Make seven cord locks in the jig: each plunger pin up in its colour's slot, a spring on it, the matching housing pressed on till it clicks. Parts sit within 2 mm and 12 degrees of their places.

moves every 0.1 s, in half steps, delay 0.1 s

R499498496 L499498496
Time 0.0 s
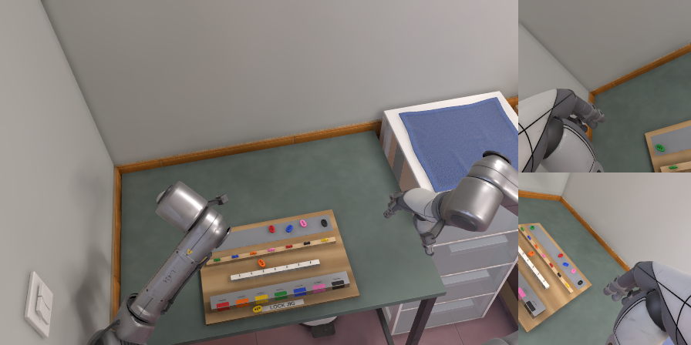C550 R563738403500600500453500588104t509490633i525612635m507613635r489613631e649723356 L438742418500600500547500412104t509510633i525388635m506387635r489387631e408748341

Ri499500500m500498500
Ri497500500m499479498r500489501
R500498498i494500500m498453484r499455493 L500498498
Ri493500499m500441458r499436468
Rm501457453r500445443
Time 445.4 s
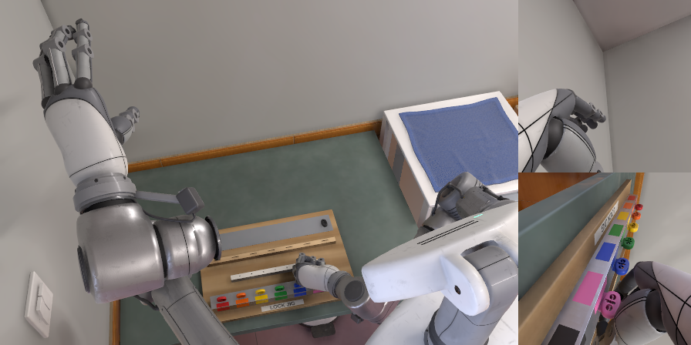C550 R511799424501550587400500501000t519543621i520559623m507547573r489545565e602744427 L446595370496517598537592486104t509510633i525388635m506387635r489387631e441685356

Rt499497501i499503501m500500507r500499506
Rt500502501i499497501
Ri500496500
Rt501504500
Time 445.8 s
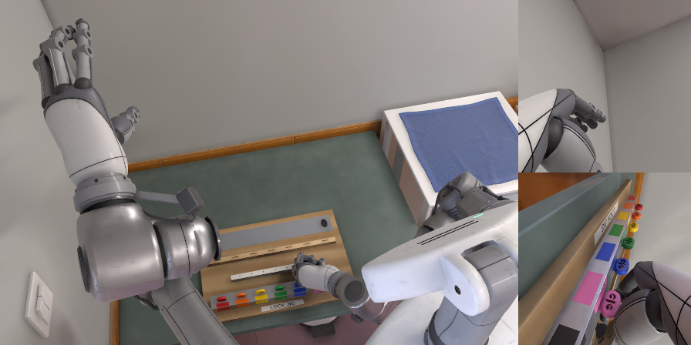C550 R511799424501550587400500501000t518543623i519559624m507547580r489544571e602744427 L446595370496517598537592486104t509510633i525388635m506387635r489387631e441685356

Rt501503499i501498498
Rt502509496i502492495m500500498r500500498
Rt503515493i503486491m500500496r500500497
Ri502486492
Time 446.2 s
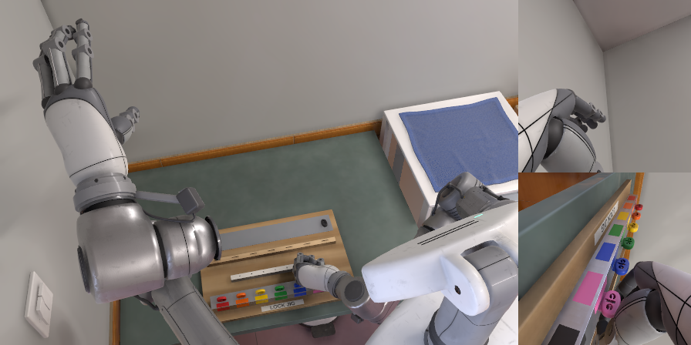C550 R511799424501550587400500501000t519546621i520557623m507547578r489544569e602744427 L446595370496517598537592486104t509510633i525388635m506387635r489387631e441685356

Rt501507497i501493496m500500497r500500497
Rt500501500i500499500m500500497r500500497
Rt500499500i499500500m500500497r500500497
Rm500500497r500501497
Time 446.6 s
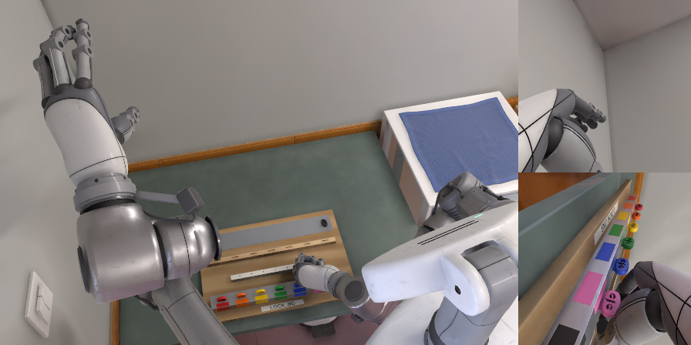C550 R511799424501550587400500501000t519545622i520558623m507547574r489544566e602744427 L446595370496517598537592486104t509510633i525388635m506387635r489387631e441685356

Ri500500499m500501498
Rr500501500
Rm500500501
Rt500500499r500500502
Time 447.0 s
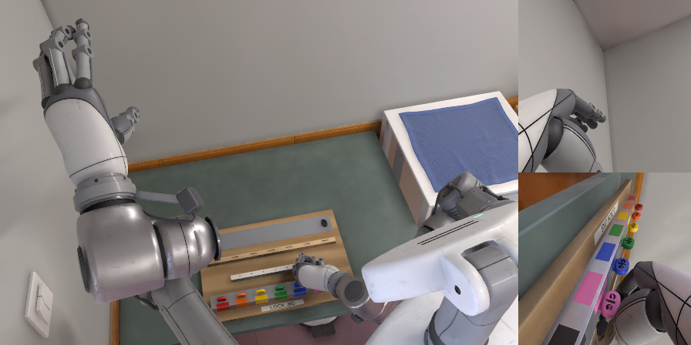C550 R511799424501550587400500501000t519544622i520559623m507548572r489545564e602744427 L446595370496517598537592486104t509510633i525388635m506387635r489387631e441685356

Rt500498500i500502500m500499504r500499504
Rt499495501i499504501m500498505r500499506
Rt499497501m500500507
Rt500502501i500499501r500500503
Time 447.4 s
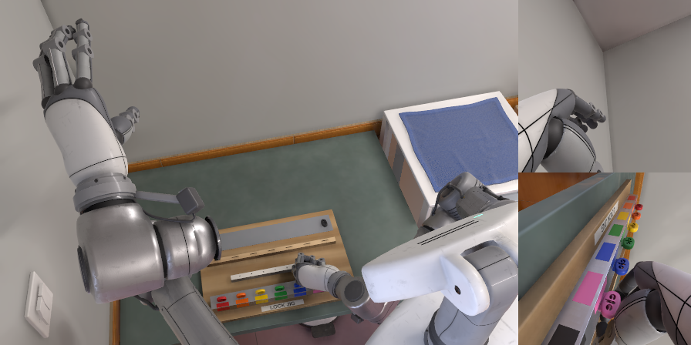C550 R511799424501550587400500501000t518541622i519562623m507546578r489544570e602744427 L446595370496517598537592486104t509510633i525388635m506387635r489387631e441685356

hold
Rt501504500
Ri500497500
Rt500503499i500499499m499500500
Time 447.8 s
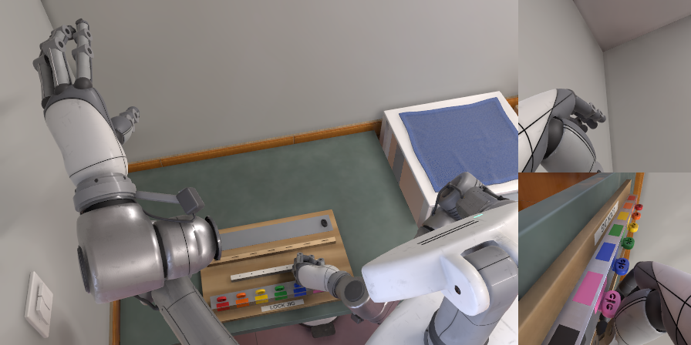C550 R511799424501550587400500501000t519545622i519560624m507547580r489544571e602744427 L446595370496517598537592486104t509510633i525388635m506387635r489387631e441685356

Rt502509496i502493495m500500497r500500498
Rt503516493i503487491m500500496r500500497
Rt503517492i503485490
Rt502510496i501491495m500500497r500500497
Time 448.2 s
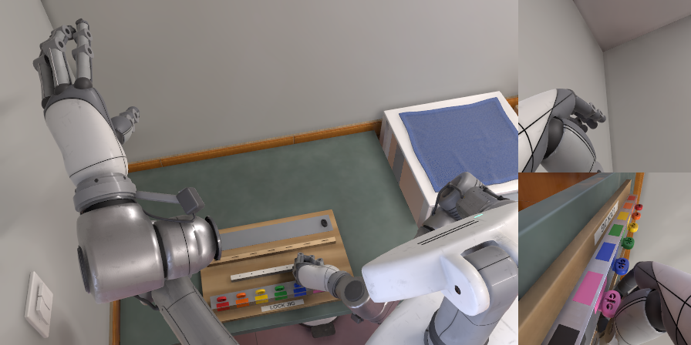C550 R511799424501550587400500501000t519548621i521558622m507547577r489544568e602744427 L446595370496517598537592486104t509510633i525388635m506387635r489387631e441685356

Rt501503498i499497498m500500497r500500497
Rt500498500i499502500m500500497r500500497
Rm500500497r500501497
Ri499501500m500500497
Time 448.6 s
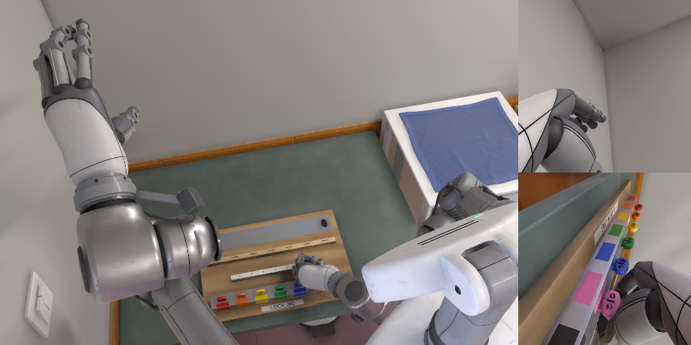C550 R511799424501550586400500501000t519546621i520560623m507547573r489544565e602744427 L446595370496517598537592486104t509510633i525388635m506387635r489387631e441685356

Rm500501498
Rt500499500i500501500m500500501r500500501
Rt499495501i499503501m500500505r500499504
Rt499492501i499505501m500499508r500499506
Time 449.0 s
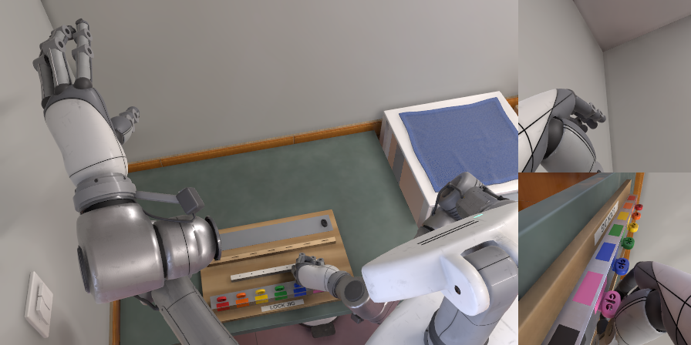C550 R511799424501550587400500501000t519545621i520562623m507547573r489544565e602744427 L446595370496517598537592486104t509510633i525388635m506387635r489387631e441685356

Rt499492501m500500507r500499506
Rm500500503
Rt500498500m500500501
R501496498
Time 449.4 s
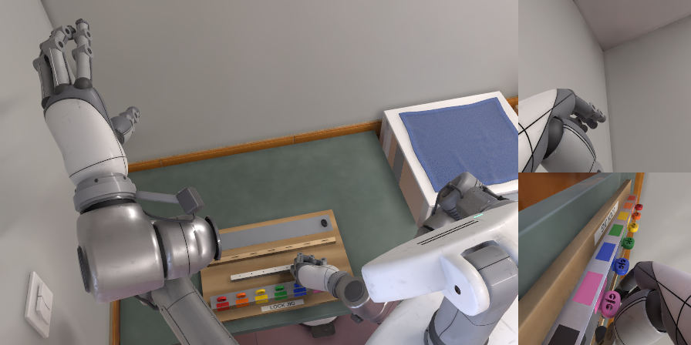C550 R511799424501550587400500501003t517537622i519566624m507547580r489543571e602744427 L446595370496517598537592486104t509510633i525388635m506387635r489387631e441685356

R501494498
R501488498
R501482498t500501500
R501482498
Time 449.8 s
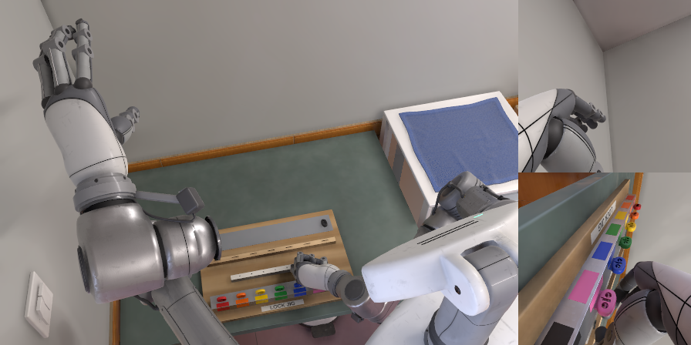C550 R511797424501550587400500501003t517537622i519566624m507547580r489543571e603744427 L446595370496517598537592486104t509510633i525388635m506387635r489387631e441685356

R499486497
hold
R501496498
hold
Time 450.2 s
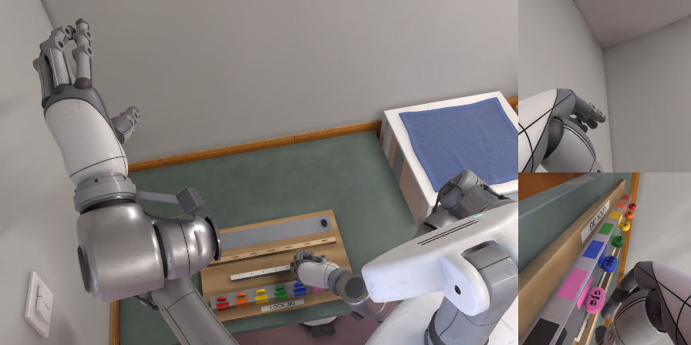C550 R511796424501550587400500501003t518538622i519566624m507547580r489543571e603743427 L446595370496517598537592486104t509510633i525388635m506387635r489387631e441685356

R501498498
Rt500498500i500502500
R501496498t499494500i499506500
R501494498t499493500i499507500
R500488500491504501500t499495500i499505500e498488510
R501482503478506502500i500501500
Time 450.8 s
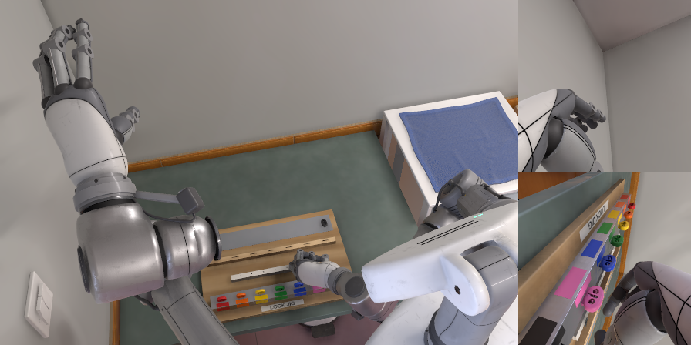C550 R511795424501552585400500502012t517532622i518572624m507547580r489543571e603742428 L446595370496517598537592486104t509510633i525388635m506387635r489387631e441685356

R501482507462510502500i500499500
R500486511448514505500
R503488514438518505500
R503490514434518508500
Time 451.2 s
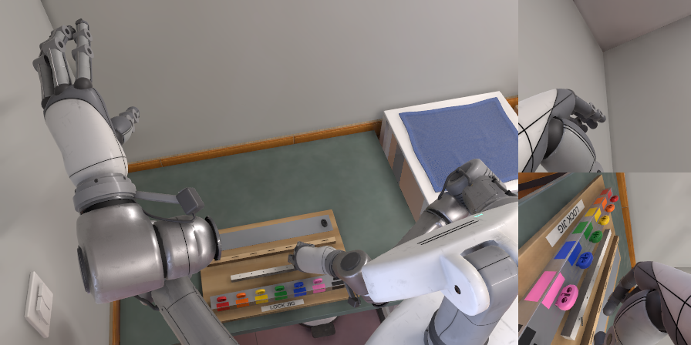C550 R511793425507578562401500511012t517531622i518572624m507547580r489543571e608735432 L446595370496517598537592486104t509510633i525388635m506387635r489387631e441685356

R505490515433518511500i500499500e540442525
R506492517434520514500e543440522
R506494517436520515500
R505498515441518517500
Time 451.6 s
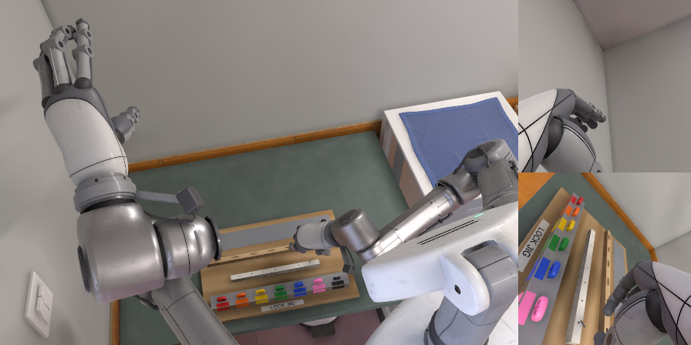C550 R512793427505598518403500525012t517531622i518571624m507547580r489543571e617724436 L446595371496517598537592486104t509510633i525388635m506387635r489387631e441685356

R504502510455512514500
R504506506472508510500
R502506501485504505500
R501504498
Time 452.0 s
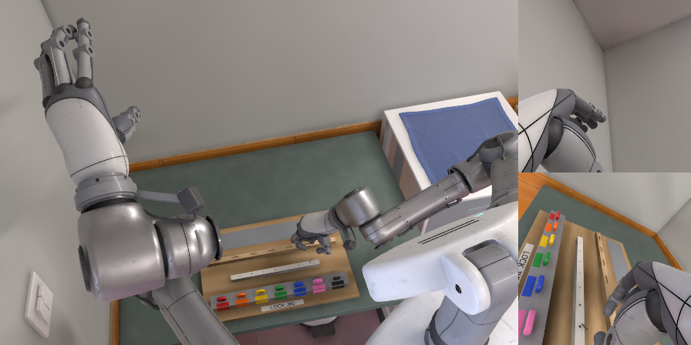C550 R512794428498600493405500532012t517531622i518571624m507547580r489543571e622720436 L446595371496517598537592486104t509510633i525388635m506387635r489387631e441685356

hold
R501500498
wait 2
R500500496i500499500
R500502496500502500500t500504500i500496500
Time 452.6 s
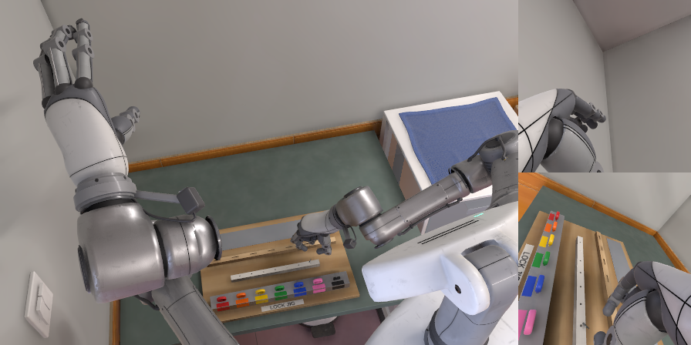C550 R512795428498600493405500532012t517531622i518571624m507547580r489543571e622720436 L446595371496517598537592486104t509510633i525388635m506387635r489387631e441685356

R499506491500504500500t501505500i501495500
R498510488500506500500i501495500
R499512487500506500500t501505500i501495500
R498510488500506500500t500504499i500495498
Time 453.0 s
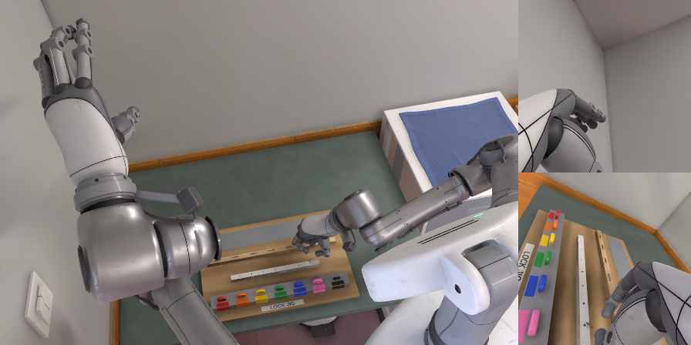C550 R512797427498600493406500535005t517536622i519566624m507547580r489543571e622724434 L446595371496517598537592486104t509510633i525388635m506387635r489387631e441685356

R497506490t500501500i499499500
R499504493t500502499i500498499
R500504496t500507498i501493498m500500498r500500498
R500506496t500501500i500499500m500501500r501500500
